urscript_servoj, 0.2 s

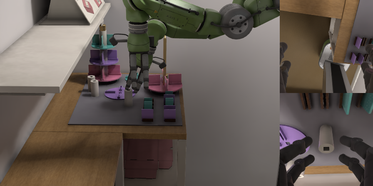R joints -30 -3 31 68 147 89 83, 528 27 92, 36 8 -93, -20 98 1, 45, tips 18 -31 147, 18 30 147, -18 31 146, -18 -30 146. L joints 17 -32 83 59 123 144 -146, 431 301 232, 0 0 -100, 30 -95 0, 126, tips 18 74 147, 18 -74 147, -18 -74 147, -18 74 147. Torso joints 843. Base. Camera 88 1607 721, 23 -90 -37, -97 -25 -1
servoj([-0.5200, -0.0558, 0.5489, 1.1823, 2.5697, 1.5567, 1.4433]) # right
rq_move(164) # right
set_thumb([0.018, -0.031, 0.147]) # right
set_index([0.018, 0.030, 0.147]) # right
set_middle([-0.018, 0.031, 0.146]) # right
set_ring([-0.018, -0.030, 0.146]) # right
servoj([0.2892, -0.5509, 1.4495, 1.0354, 2.1511, 2.5116, -2.5463]) # left
rq_move(0) # left
set_thumb([0.018, 0.074, 0.147]) # left
set_index([0.018, -0.074, 0.147]) # left
set_middle([-0.018, -0.074, 0.147]) # left
set_ring([-0.018, 0.074, 0.147]) # left
set_torso([0.843])
set_base([0.000, 0.000, 0.0000])

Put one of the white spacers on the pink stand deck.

servoj([-0.5203, -0.0517, 0.5368, 1.1712, 2.5745, 1.5395, 1.4379]) # right
rq_move(165) # right
set_ring([-0.018, -0.029, 0.146]) # right
servoj([0.2890, -0.5501, 1.4492, 1.0346, 2.1510, 2.5116, -2.5461]) # left
set_base([0.000, 0.000, -0.0001])
